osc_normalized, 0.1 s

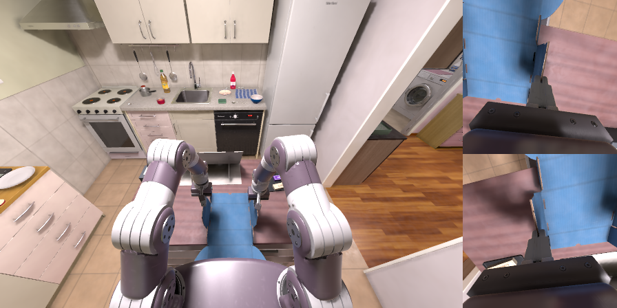R 421 -128 1028, 0 -1 -100, 0 100 -1, 2. L 425 138 1028, -19 1 -98, 0 100 1, 2. Base. Camera 26 0 1751, 72 0 -69, -1 -100 0

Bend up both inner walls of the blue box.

[0.004, -0.013, 0.069, 0.001, -0.002, 0.008, 0.14, -0.002, 0.013, 0.070, -0.001, -0.064, -0.007, 0.14, 0.000, 0.000, 0.000]
